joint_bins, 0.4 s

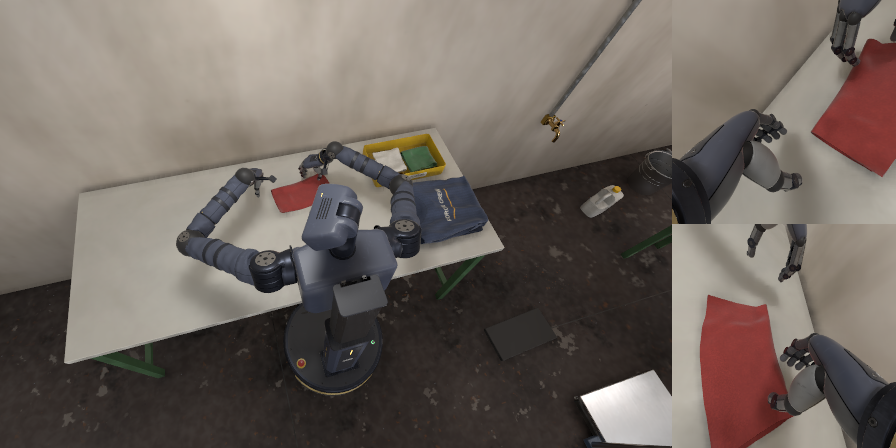R joints 65 26 -66 81 72 -63 -12, 606 -40 874, -1 -2 -100, 51 86 -2, 52, tips 15 13 124, 21 81 125, 4 80 125, -13 81 121, -27 83 109. L joints 66 50 -68 103 56 -66 35, 585 202 900, -3 1 -100, -96 29 3, 66, tips 15 -6 125, 21 -87 126, 4 -87 125, -12 -88 122, -27 -90 109. Torso joints 658. Base. Camera -368 184 2170, 47 -18 -87, -28 -96 5

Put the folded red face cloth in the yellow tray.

127 121 131 118 157 119 72 148 128 126 128 128 129 128 128 129 128 128 130 128 128 130 128 127 151 135 137 151 138 98 214 128 132 128 128 123 128 128 123 128 128 123 128 128 124 126 128 128 128 128
